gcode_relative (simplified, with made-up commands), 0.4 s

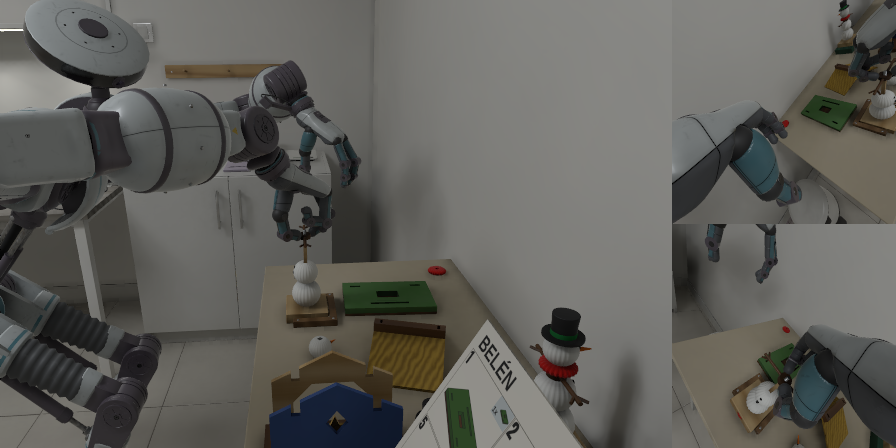R 611 -285 166, 2 1 -100, 91 42 2, 9, tips 24 36 133, 26 76 135, 8 55 84. L 681 -13 221, 0 0 -100, -86 51 0, 85, tips 21 -5 153, 34 -111 155, 9 -111 154. Base. Camera 549 -1213 522, 12 94 -33, 99 -13 -1

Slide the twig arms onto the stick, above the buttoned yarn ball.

T1 G91 G1 X-0.4 Y0.2 Z-30.2 A0.0 B0.0 C0.0 S5.1
T2 G91 G1 X0.0 Y0.0 Z0.0 A0.0 B0.0 C0.0 S85.3
